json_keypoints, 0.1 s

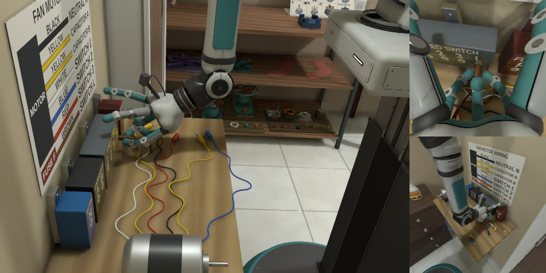R 638 56 48, 82 15 -55, -33 -66 -67, 90, tips 0 -119 127, 112 -36 129, 9 16 145, 12 -17 93, -15 -5 147. Base. Camera 492 847 556, -4 -85 -53, -100 1 7
{"arm": {"points": [539.6, 37.3, 114.8, 655.9, 92.1, 85.1, 619.6, 19.3, 11.4], "thumb": [0.0, -118.8, 127.3], "index": [112.2, -36.1, 129.2], "middle": [9.3, 16.3, 144.7], "ring": [12.1, -17.0, 92.9], "little": [-15.5, -5.2, 147.3]}, "base": [0.0, 0.0, 0.000]}

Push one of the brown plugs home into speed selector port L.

{"arm": {"points": [526.4, 50.6, 113.5, 647.8, 92.8, 83.7, 604.0, 24.3, 10.1], "thumb": [0.0, -118.9, 127.1], "index": [112.2, -36.0, 129.2], "middle": [10.1, 16.0, 144.6], "ring": [12.0, -16.9, 93.0], "little": [-14.0, -4.8, 148.2]}}
